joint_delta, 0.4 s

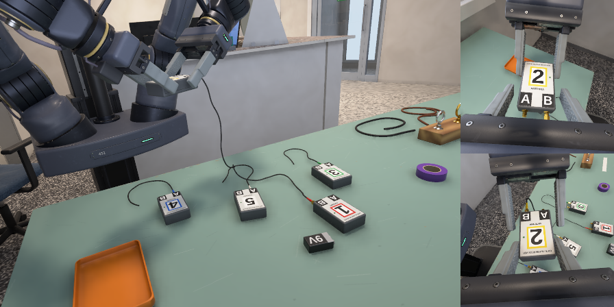R joints -6 38 8 79 26 69 81, 505 2 278, -15 73 -66, 98 21 0, 54. L joints 0 23 7 99 35 50 84, 494 50 280, 16 -76 -63, -98 -21 0, 74. Torso joints 502. Camera 1022 -207 362, -76 52 -40, 59 80 -9

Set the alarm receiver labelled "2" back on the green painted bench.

R501500500500501500499490 L473505493491475493536463
